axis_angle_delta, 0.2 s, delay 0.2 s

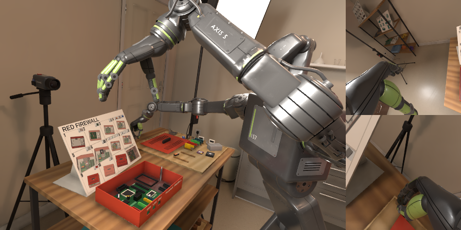R 481 -673 72, -3 15 -99, 88 -47 -10, 7, tips 14 32 124, 24 60 126, 5 49 124, -10 41 57, -22 41 52. L 578 120 478, 0 0 -100, -100 0 0, 96, tips 15 12 123, 21 -106 124, 4 -106 125, -13 -107 122, -28 -104 102. Base. Camera 610 605 568, -26 -93 -25, -97 24 11

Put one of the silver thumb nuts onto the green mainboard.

right position: -0.6 1.6 3.9; rotation: -0.15 -0.12 0.98 1.6; gripper: 0.0; thumb: 0.3 1.4 -0.4; index: -0.2 -1.2 -0.4; middle: 0.0 -0.2 -0.1; ring: -0.1 0.1 -0.1; little: 0.0 0.1 -0.1
left position: 0.0 0.0 0.0; rotation: -0.12 -0.98 -0.15 0.1
base: 0.0 0.0 0.0
